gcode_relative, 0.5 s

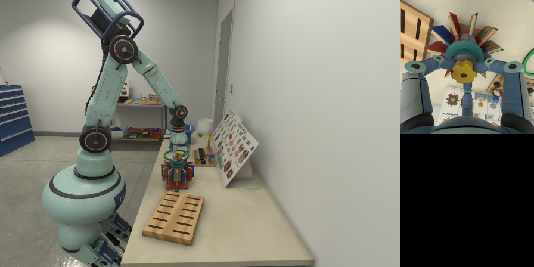R 314 123 152, 1 0 -100, 27 96 0, 34, tips 0 -32 134, 19 10 131, -18 11 131. Base. Camera 352 -807 612, 7 94 -33, 100 -6 5

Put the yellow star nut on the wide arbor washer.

G91 G1 X4.4 Y-4.8 Z-0.4 A-0.1 B0.2 C-61.7 S18.8
M100 (middle) -1.2 -0.4 -1.1
